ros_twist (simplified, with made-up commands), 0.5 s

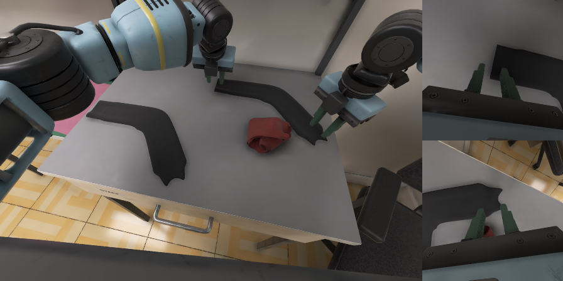R 533 -247 166, 3 1 -100, -87 -49 -3, 31. L 716 34 159, 35 -4 -94, -11 -99 0, 30. Base. Head 5 55. Camera 231 6 504, 57 5 -82, 8 -100 0

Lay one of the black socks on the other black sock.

right_twist: {linear: {x: 0.003, y: -0.003, z: -0.009}, angular: {x: -0.03, y: 0.05, z: -0.08}}
right_gripper: {position: 0.031}
left_twist: {linear: {x: 0.011, y: -0.011, z: -0.006}, angular: {x: -0.01, y: -0.02, z: 0.00}}
left_gripper: {position: 0.030}
cmd_vel: {linear: {x: 0.000, y: 0.000}, angular: {z: 0.000}}
head: {pan: 0.00, tilt: 0.00}
